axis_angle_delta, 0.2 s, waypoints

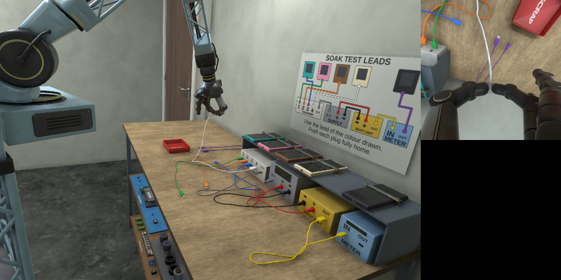R 815 2 204, 35 1 -94, 8 100 4, 4, tips 0 -16 158, 30 95 176, 0 11 160, -30 95 176. Base. Camera -139 -821 489, 71 63 -32, 68 -73 7

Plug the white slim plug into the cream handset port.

position: -6.3 -6.0 4.6; rotation: -0.09 0.23 0.97 2.3; gripper: 0.1; thumb: 0.0 1.2 -0.7; index: 0.0 0.0 0.0; middle: 0.0 -1.9 -1.2; ring: 0.0 0.0 0.0
base: 0.0 0.0 0.0
